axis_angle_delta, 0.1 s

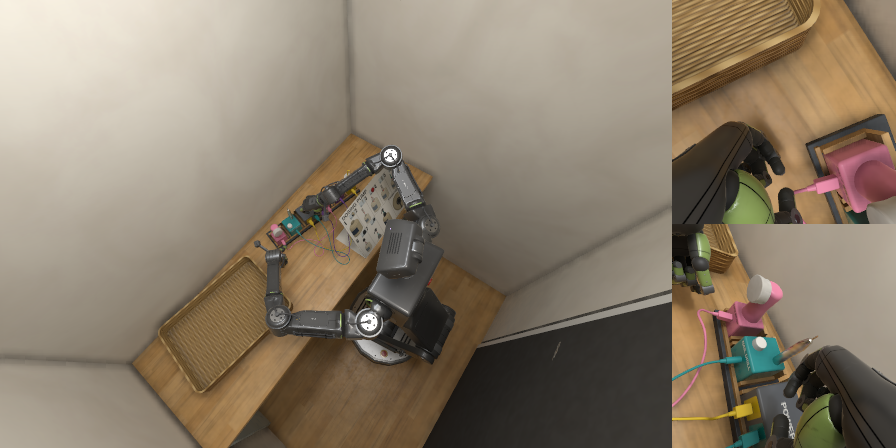R 553 -111 156, 9 -8 -99, 88 47 5, 10, tips 17 29 106, 18 64 108, 6 44 74, -10 40 66, -22 39 60. L 592 101 65, 15 -77 -61, -21 -63 74, 6, tips 18 -31 105, 18 -62 107, 6 -44 74, -10 -40 65, -21 -39 59. Base. Camera -13 377 1449, 30 -34 -89, -84 -54 -7

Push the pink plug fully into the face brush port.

right position: 1.8 -0.9 -2.4; rotation: 0.66 -0.25 0.71 2.5; gripper: 1.0; thumb: 0.0 0.0 0.0; index: 0.0 0.0 0.0; middle: 0.0 0.0 0.0; ring: 0.0 0.0 0.0; little: 0.0 0.0 0.0
left position: 0.6 -1.2 -0.8; rotation: 0.25 -0.77 0.58 0.2; gripper: 0.9; thumb: 0.0 0.2 0.2; index: 0.0 -0.2 0.2; middle: 0.0 0.0 0.0; ring: 0.0 0.0 0.1; little: 0.0 0.0 0.0
base: 0.0 0.0 0.0
